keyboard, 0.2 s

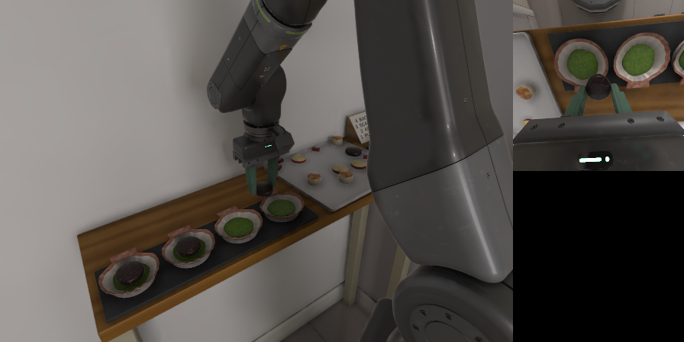R -8 367 584, -3 100 6, -84 0 -55, 41. Base. Camera 443, -3 49 87, 100 6 0

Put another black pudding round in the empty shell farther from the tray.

> a27 f2 s35 x1
